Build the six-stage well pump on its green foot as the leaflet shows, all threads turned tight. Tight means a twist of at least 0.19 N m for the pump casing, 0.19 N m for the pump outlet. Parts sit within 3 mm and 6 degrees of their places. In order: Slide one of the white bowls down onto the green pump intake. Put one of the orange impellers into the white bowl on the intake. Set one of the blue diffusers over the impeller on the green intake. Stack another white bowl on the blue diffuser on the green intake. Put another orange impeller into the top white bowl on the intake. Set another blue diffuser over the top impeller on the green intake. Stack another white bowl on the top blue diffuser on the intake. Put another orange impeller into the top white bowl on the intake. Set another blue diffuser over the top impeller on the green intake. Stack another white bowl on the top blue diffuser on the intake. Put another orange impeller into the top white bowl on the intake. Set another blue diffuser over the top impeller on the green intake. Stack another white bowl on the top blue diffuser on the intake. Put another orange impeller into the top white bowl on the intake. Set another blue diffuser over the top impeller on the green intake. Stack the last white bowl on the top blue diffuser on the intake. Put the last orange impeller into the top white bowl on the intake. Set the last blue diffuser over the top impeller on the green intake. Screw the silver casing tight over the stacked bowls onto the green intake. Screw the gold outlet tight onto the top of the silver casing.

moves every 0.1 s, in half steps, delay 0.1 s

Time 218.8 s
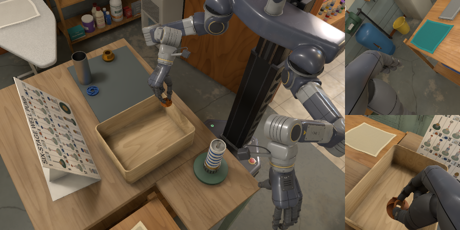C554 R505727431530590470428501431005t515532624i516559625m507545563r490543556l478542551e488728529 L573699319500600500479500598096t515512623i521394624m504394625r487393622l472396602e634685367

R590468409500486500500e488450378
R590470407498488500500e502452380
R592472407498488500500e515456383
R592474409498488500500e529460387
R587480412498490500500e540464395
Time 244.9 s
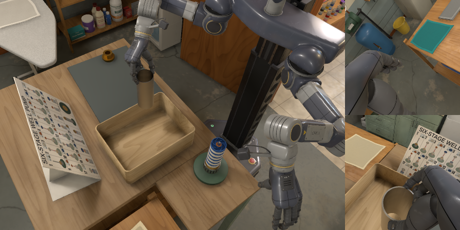C554 R485700435530591470429500430039t514510624i514584626m506545563r490543556l478542551e484687541 L573699319500600500479500598096t515512623i521394624m504394625r487393622l472396602e634685367

R566472449498488500500e483498428
R566472449498490500500e490482433
R568472450500490500500e494476432
R569472448500488500500e495492418
R567472447500488500500e499494416
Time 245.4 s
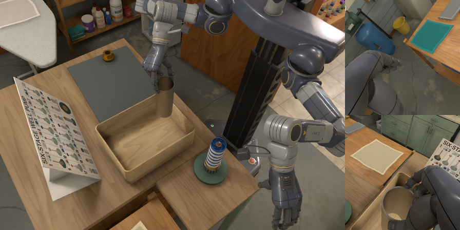C554 R504693420533591474437500422039t514510624i514584626m506545563r490543556l478542551e481683521 L573699319500600500479500598096t515512623i521394624m504394625r487393622l472396602e634685367

R567474447500490500500e506482424
R568474450498490500500e513472431
R568474450498488500500e517472432
R568476450500488500500e521474431
R568478450500490500500e525476429
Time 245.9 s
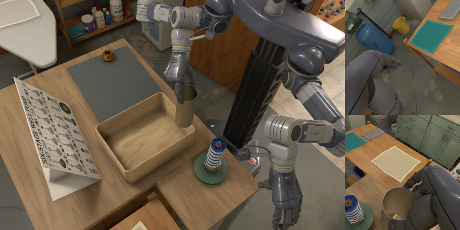C554 R523687405536591478446501416039t514510624i514584626m506545563r490543556l478542551e485677501 L574699319500600500479500598096t515512623i521394624m504394625r487393622l472396602e634685367

R568480450498492500500e529478432
R564482451498494500500e532480437
R559484456498494500500e533482441
R554488463e531494445
R547492468498496500500e529512440
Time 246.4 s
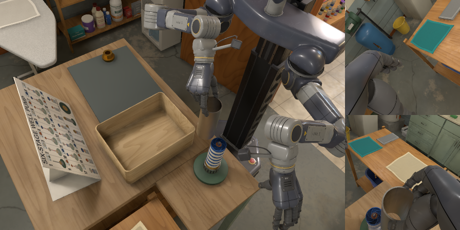C554 R540684391537591480451500413039t514510624i514584626m506545563r490543556l478542551e494672484 L574699319500600501479499598096t515512623i521394624m504394625r487393622l472396602e634685367

R538496472
R531498477500498500500
R525500486
R520502491
R511500496
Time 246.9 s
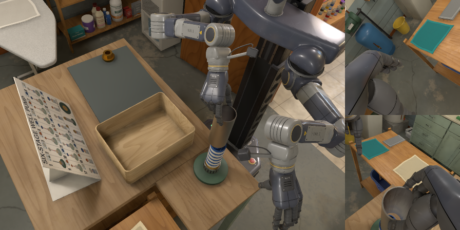C554 R548684385537591481453501412039t514510624i514584626m506545563r490543556l478542551e499673475 L574699319500600501479499598096t515512623i521394624m504394625r487393622l472396602e634685367

R506500499
R504500501
R504500501
hold
hold
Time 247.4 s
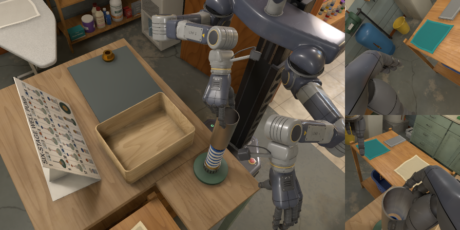C554 R550685383537591481453501412039t514510624i514584626m506545563r490543556l478542551e500673474 L574699319500600501479499598096t515512623i521394624m504394625r487393622l472396602e634685367

hold
hold
hold
R499494508
hold
